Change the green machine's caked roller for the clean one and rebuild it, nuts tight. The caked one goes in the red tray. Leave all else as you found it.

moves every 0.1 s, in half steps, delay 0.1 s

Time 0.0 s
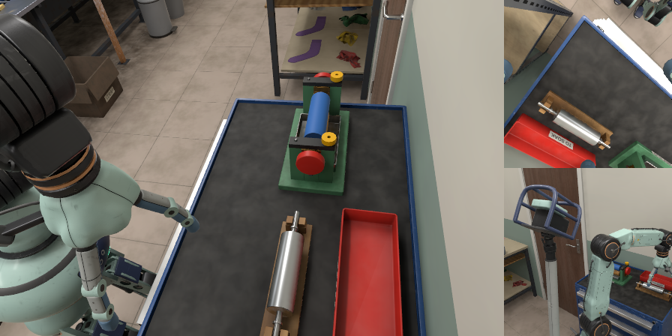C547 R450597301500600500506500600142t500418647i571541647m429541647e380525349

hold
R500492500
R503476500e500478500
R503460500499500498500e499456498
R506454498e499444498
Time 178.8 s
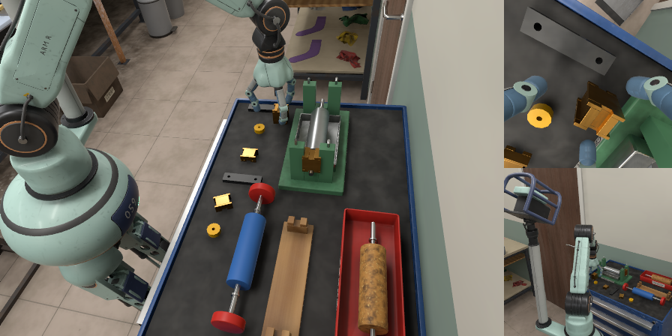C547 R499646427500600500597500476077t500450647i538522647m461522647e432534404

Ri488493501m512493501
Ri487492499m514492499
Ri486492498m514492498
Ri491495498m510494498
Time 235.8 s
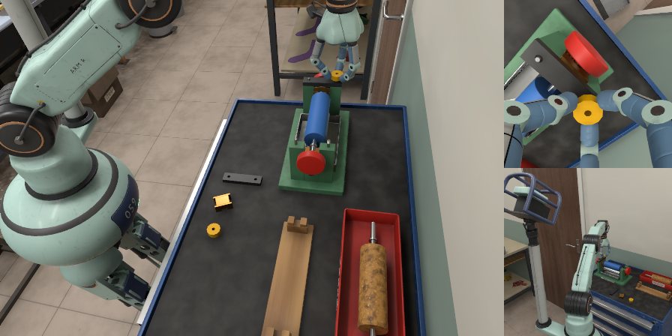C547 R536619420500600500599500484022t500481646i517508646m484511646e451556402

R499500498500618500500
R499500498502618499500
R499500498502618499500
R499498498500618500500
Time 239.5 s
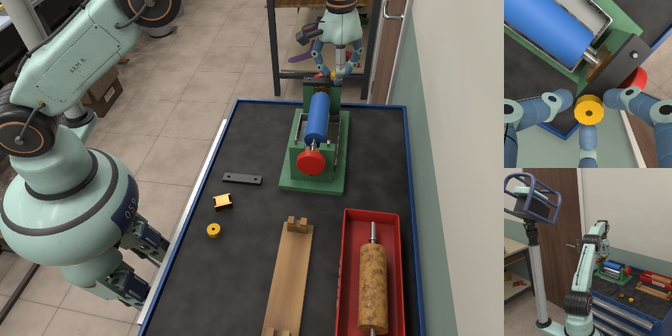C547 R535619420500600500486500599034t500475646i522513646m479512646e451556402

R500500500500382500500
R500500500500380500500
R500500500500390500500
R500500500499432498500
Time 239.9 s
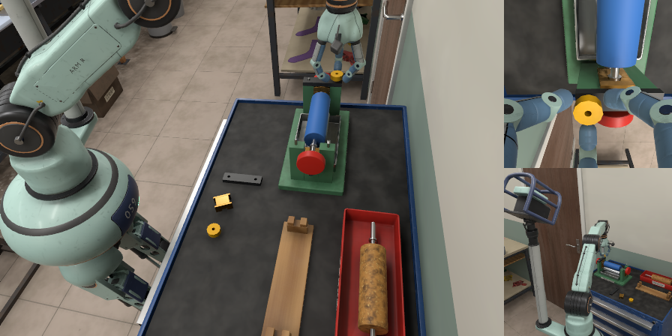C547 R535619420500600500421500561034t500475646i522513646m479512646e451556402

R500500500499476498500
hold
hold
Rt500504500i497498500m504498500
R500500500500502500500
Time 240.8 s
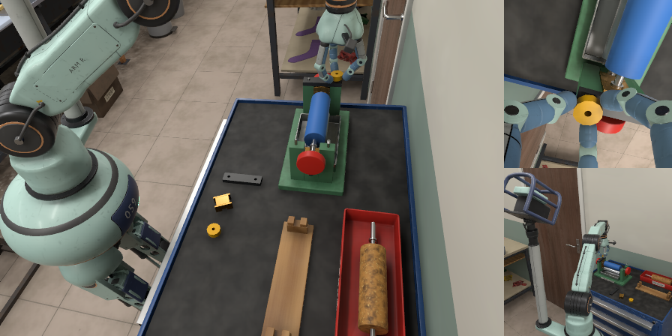C547 R536619420501600500411501546026t500480646i518510646m482511647e450555402

R500500500501552502500i499500500m502499499
R500500500501594502500t500505497i494497497m508495497
R500500500500612500500t500509495i490495494m512493494
R500500500500616500500t500512494i486493492m514490493
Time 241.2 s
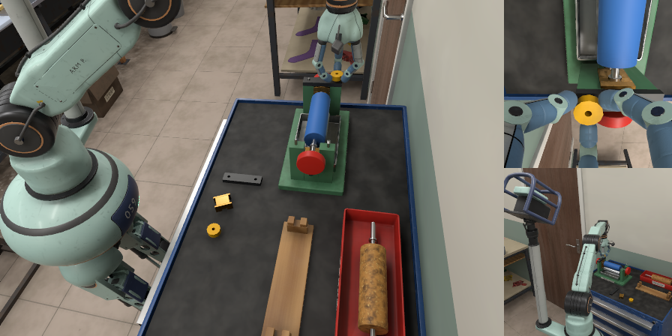C547 R536619420500600500435500576025t500480647i518510647m482511647e451556402

R500500500500620500500
R500498500500620500500
R500498500502620499500t500510496
R500498500502618499500
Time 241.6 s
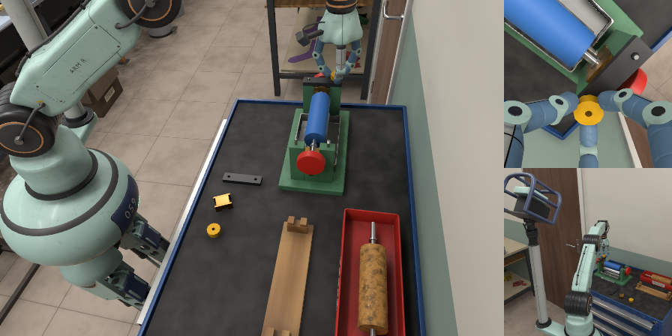C547 R535619420500600499517501599022t500482646i517509646m483510646e451556402

R500498500500618500500
R500500500500618500500
R500500500500618500500
R500498497502618499500
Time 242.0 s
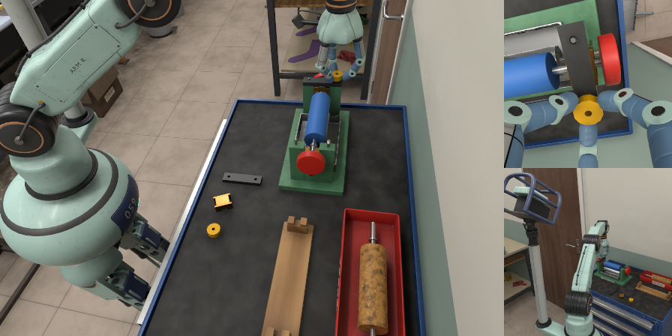C547 R535619420501600499587500549022t500481646i517509646m483510646e451556402

R500498497502618499500
R499498498503620500500
R502500499501620502500
R502500499500620500500
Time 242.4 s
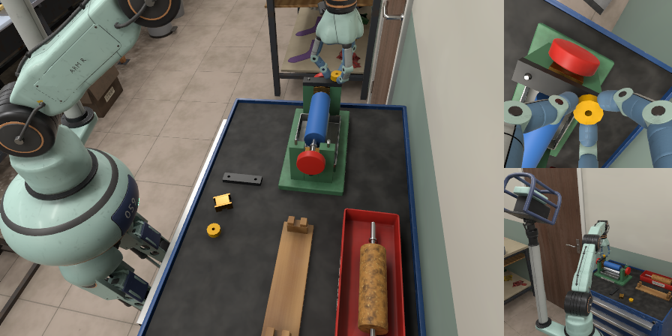C547 R535619420500600500588500452022t500481646i517509646m484510646e451557402

R499498498499618498500
R499498498500618500500
R499500498502616499500t500511495i486495494m511491494
R499500498502618499500
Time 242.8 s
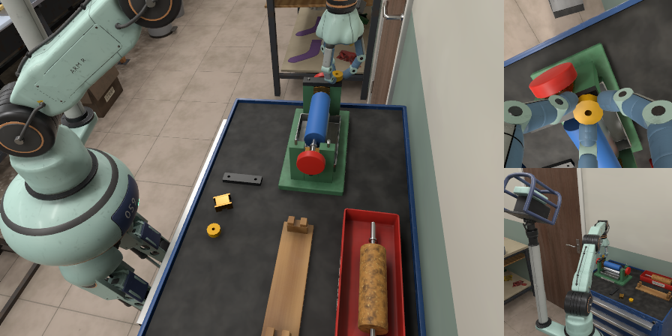C547 R535619420500600500528500404022t500481647i517508646m484510646e451556402

R499498498500618500500
R499498498500618500500
R499500498500618500500
R499500498500612500500
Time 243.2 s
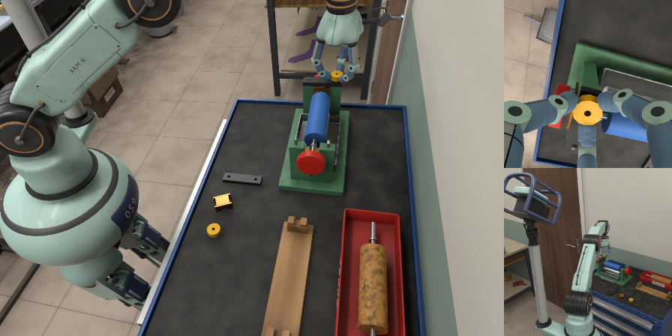C547 R536619420501600500435501424022t500481647i516509646m483509646e450556402

R500498500500568500500
R500498500500526500500i489494494m513493494
hold
hold
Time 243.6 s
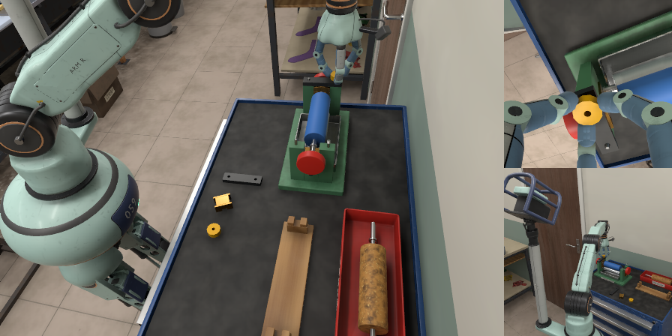C547 R536619420501600500409501458022t500481646i516509646m482509646e451556402

hold
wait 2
R497498500
Ri489493494
hold
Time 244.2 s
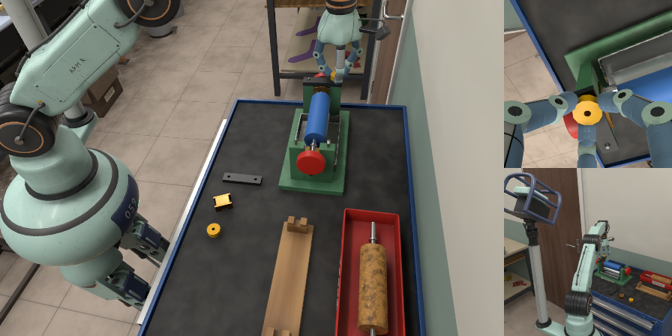C547 R536619420501600500409501458022t500481646i516509646m482509646e450555402

hold
R499498498500498500500t500506497i494496497m507496497
R499498498500490500500t500501500i500501500m500500501
R499498498500448500500t500498500i502501500m498501500
R500498500500404500500t500496500i504502500m497503500
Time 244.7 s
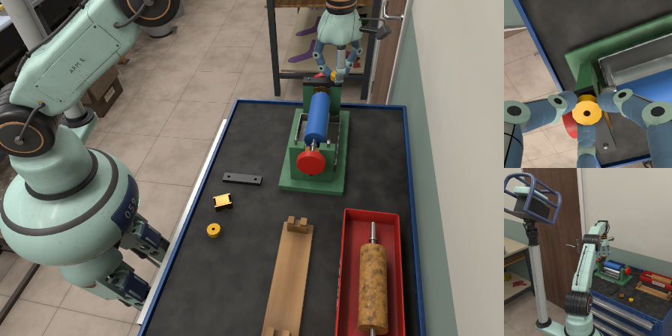C547 R535619420501600500418501443025t500479647i517510646m481509647e450555402

R498500501498386501500i504502500m497503499
R498500501497382500500
R500500500500382500500t500499500
R500500500500382500500t500499500i501501500
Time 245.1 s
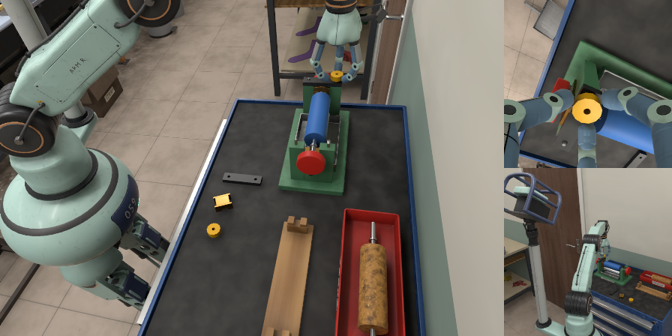C547 R535619420500600500480500402032t500476647i521511646m478511646e450556402

R502500499500382500500m500501500
R500500500500382500500
R500500500500380500500
R500500500500380500500
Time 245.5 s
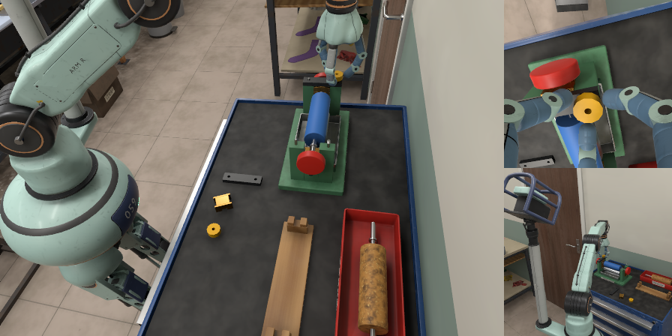C547 R535619420500600500565500424034t500475647i521512646m478512646e451556402

R500500500500384500500
R500500500498382501500
R500500500498380501500
R500500500500382500500
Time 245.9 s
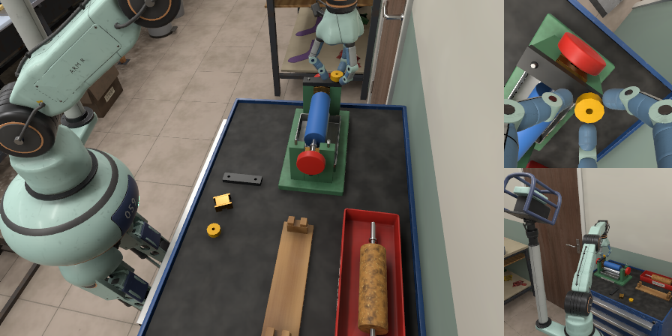C547 R535619420500600500599500514034t500475647i521512646m478512646e451556402

R500500500500382500500
R500500500500380500500
R500500500500382500500
R500500500499382498500
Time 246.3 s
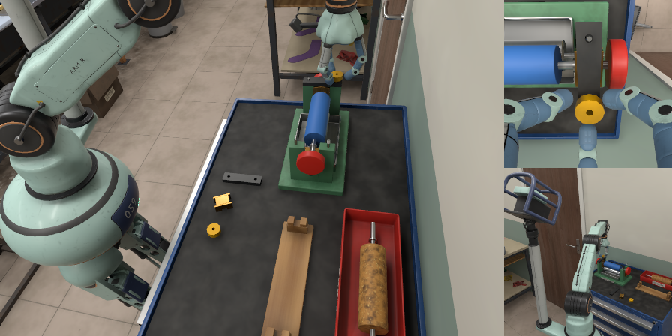C547 R535619420500600500560500580034t500475647i521512646m478512646e451556402

R500500500499382498500
R500500500498382501500
R500500500498382501500
R500500500500380500500
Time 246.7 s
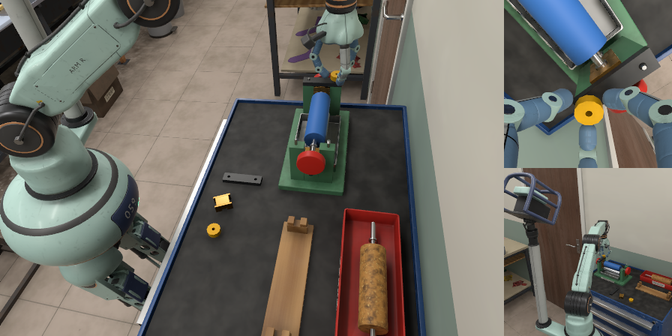C547 R535619420500600500464500593034t500475647i521512646m478512646e451556402

R500500500500382500500
R500500500500388500500
R500500500500430500500
R500500500
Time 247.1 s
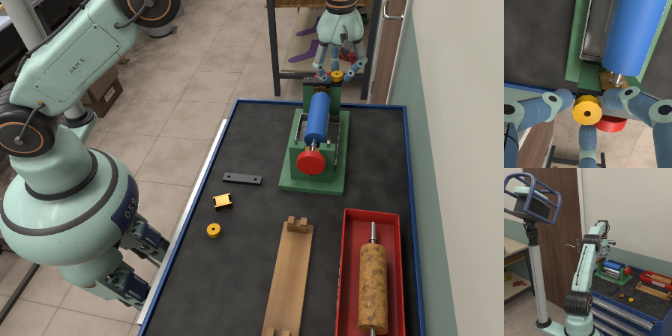C547 R535619420500600500412500548034t500475647i521512646m478512646e451556402

hold
hold
Rt500505500i496498500m504498500
R500500500499502498500
Rt500505500m504498500
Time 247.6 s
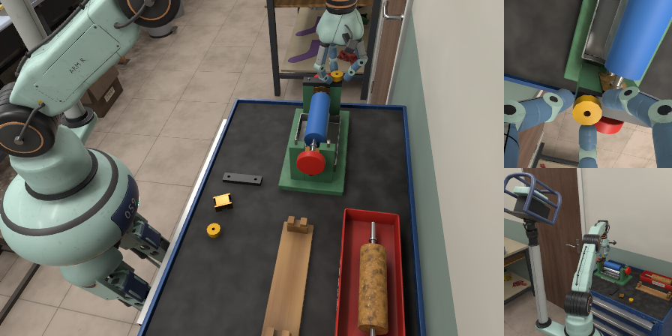C547 R535619420501600500410501545028t500479647i519511646m480511647e450555402

R500500500500504500500t500505500i496498500m504498500
R500500500t500501500i496498500m500501500
R500500500500510500500
R500500500500550500500t500504498i497498498m505497498
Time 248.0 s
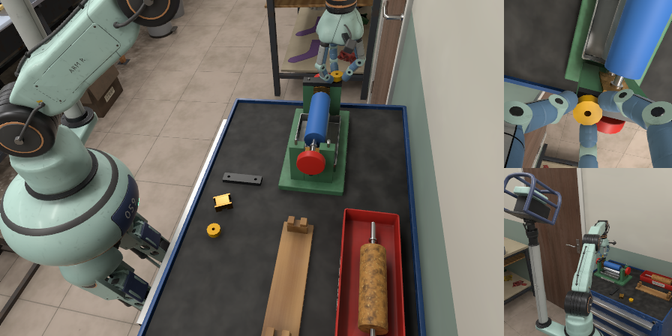C547 R535619420501600500413501549025t500480647i517510647m481512647e450555402

R500500500500594500500t500509496i493496496m510493495
R500500500500614500500t500510496i490496495m512491494
R500500500502618499500t500510496i488495495m512490494
R500500500502616499500t500511495i487494493m513490493
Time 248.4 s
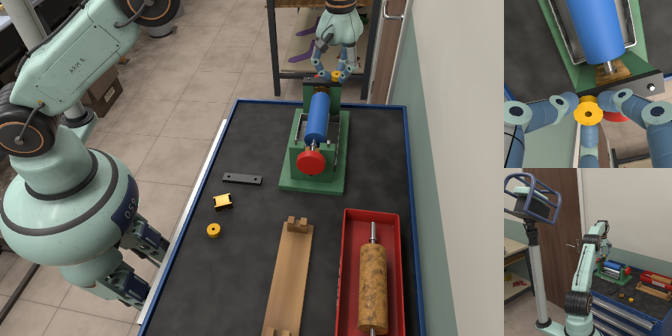C547 R535619420501600499462501593023t500482647i517509646m483511646e450555402

R500500500501618502500i486494493m513490493
R500500500501620502500
R502500499500618500500m513489493
R502500499500618500500
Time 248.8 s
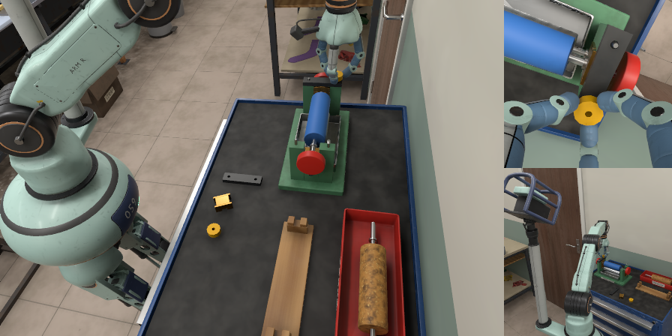C547 R535619420500600500549500587022t500482646i516509646m483511646e451556402

R502500499502618499500
R502500499502620499500
R500500497500618500500
R500500497500618500500
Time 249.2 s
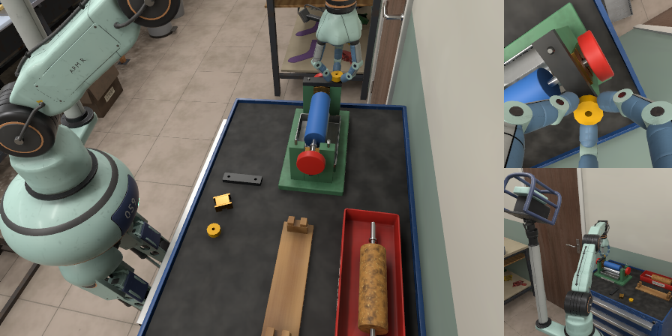C547 R535619420500600500599500517022t500482646i516509646m483511646e451556402

R500500497500618500500
R499500496500618500500
R499500496500618500500
R499500496500618500500
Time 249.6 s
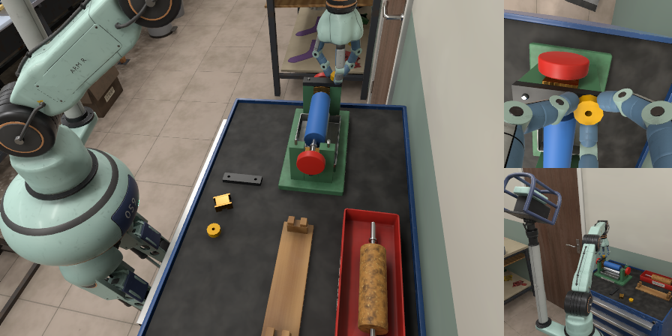C547 R535619420500600500575500434022t500482646i517509646m483510646e451556402

R499500496500618500500i485495493m512490493
R498500497500618500500
R498500497500618500500
R498500497500618500500
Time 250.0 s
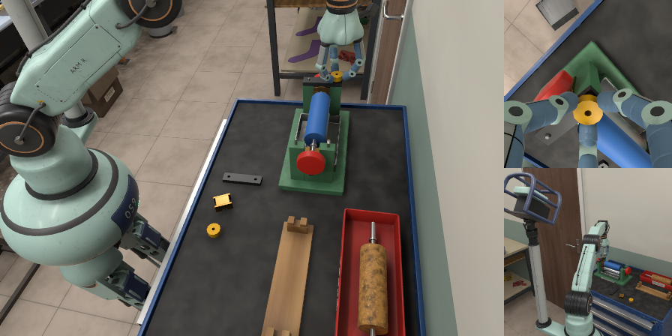C547 R536619420500600500495500400022t500481647i517508646m483510646e451556402

R498500497500616500500
R496500498500618500500
R497500500500610500500
R497500500500568500500
